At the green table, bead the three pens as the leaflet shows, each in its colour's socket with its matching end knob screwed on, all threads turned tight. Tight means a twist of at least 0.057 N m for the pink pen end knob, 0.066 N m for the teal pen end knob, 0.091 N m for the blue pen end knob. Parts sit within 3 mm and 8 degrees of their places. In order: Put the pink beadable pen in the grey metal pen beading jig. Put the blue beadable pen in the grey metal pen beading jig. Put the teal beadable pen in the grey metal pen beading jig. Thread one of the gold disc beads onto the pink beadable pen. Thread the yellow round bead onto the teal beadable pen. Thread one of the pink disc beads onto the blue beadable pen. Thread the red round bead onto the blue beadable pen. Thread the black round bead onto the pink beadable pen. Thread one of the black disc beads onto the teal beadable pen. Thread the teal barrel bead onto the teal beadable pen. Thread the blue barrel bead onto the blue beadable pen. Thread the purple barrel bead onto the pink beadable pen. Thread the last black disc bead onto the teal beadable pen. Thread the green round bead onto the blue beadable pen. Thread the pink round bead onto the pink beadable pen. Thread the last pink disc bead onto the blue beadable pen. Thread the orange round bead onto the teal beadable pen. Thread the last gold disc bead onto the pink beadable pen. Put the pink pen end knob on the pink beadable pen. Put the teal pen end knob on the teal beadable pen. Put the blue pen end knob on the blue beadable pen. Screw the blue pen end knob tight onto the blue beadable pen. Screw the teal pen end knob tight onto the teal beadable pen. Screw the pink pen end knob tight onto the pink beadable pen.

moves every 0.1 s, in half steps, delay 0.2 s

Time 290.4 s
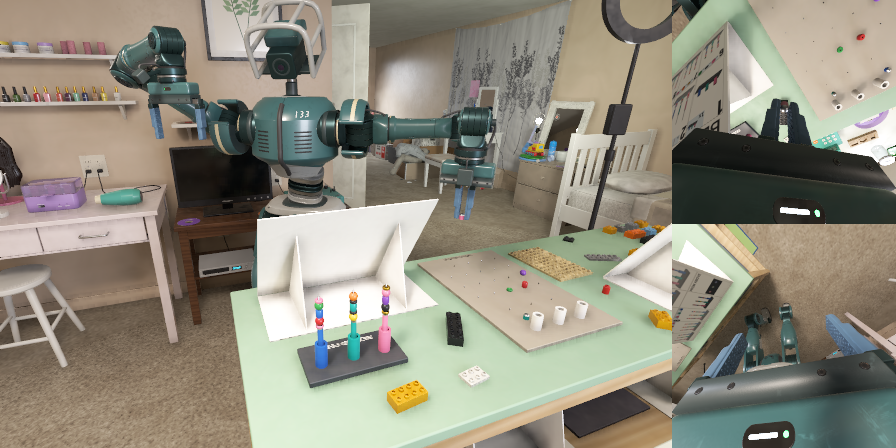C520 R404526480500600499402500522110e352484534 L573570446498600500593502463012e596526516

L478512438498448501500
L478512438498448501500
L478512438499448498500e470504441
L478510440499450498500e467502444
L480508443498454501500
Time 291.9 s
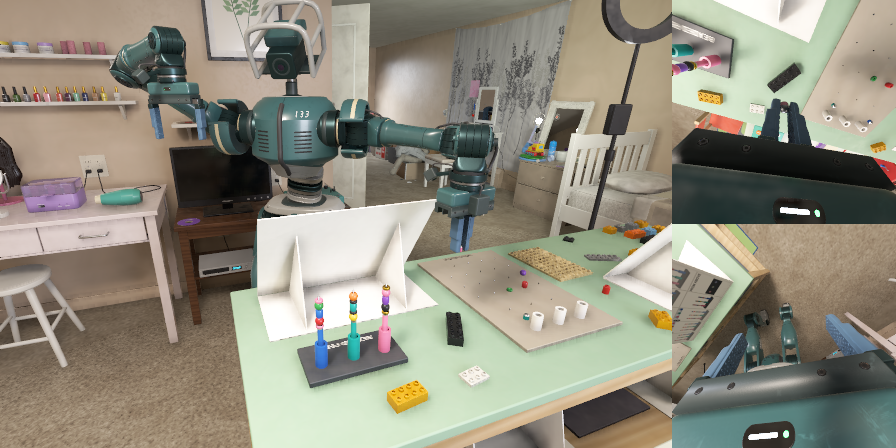C520 R404527480500600499402500522110e352484534 L563576418499600499590501544012e583532491

B484517466
B478524453
B474530443
B471534435
B470536431
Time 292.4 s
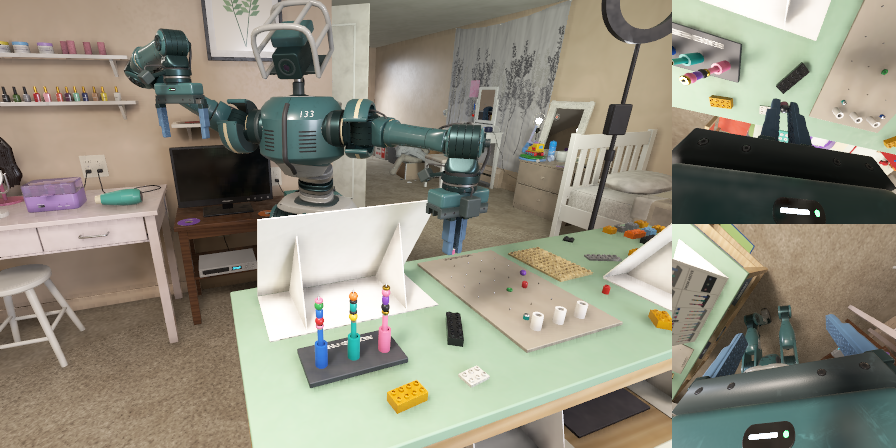C520 R405527493500600499406500533110e361484556 L556576413499600500594501533012e584532482

B470535432
B471533436
B474530443
B479524453
B485517465
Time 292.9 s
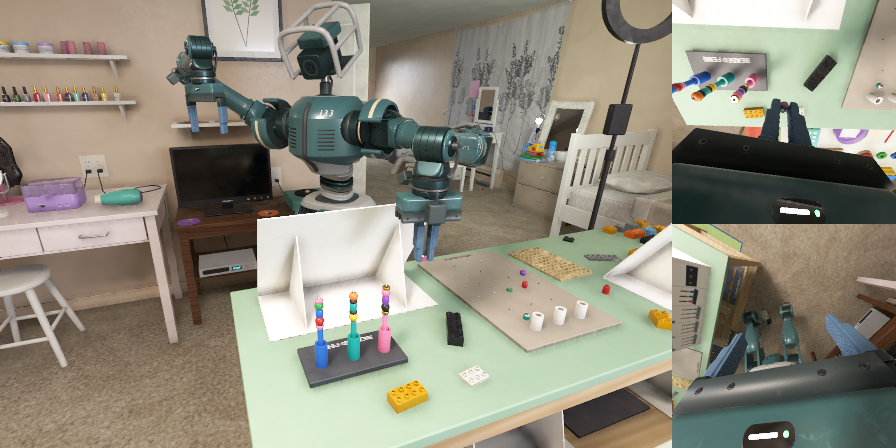C520 R412526520500600499417500555110e385484592 L539576406499600500600501509012e583532466

B491510479
hold
hold
hold
hold
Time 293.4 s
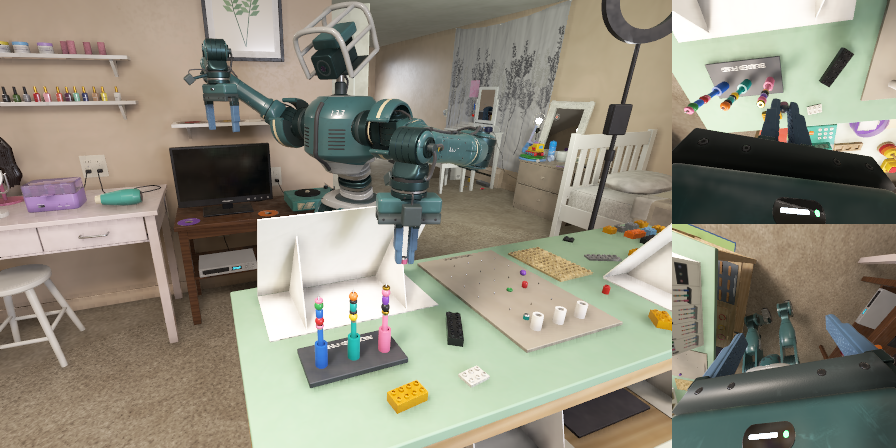C520 R416526530499600499422500562110e393484601 L532576405498600500600502500012e582532462

hold
L491506489500488500500
L478514479500474500500
L468520470500466500500
L466520467500462500500
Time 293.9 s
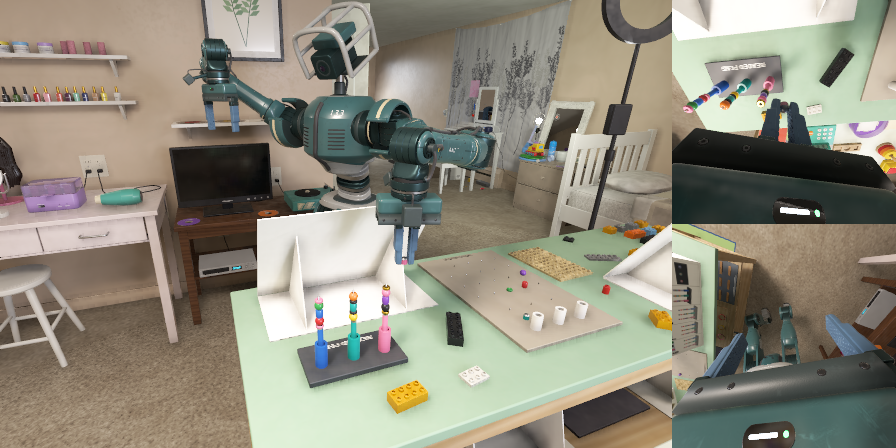C520 R416526530500600499422500562110e393484601 L531576403498600500600502506012e578532460

L473516472500468500500
L481510482498480501500
L492504491498490501500
hold
hold
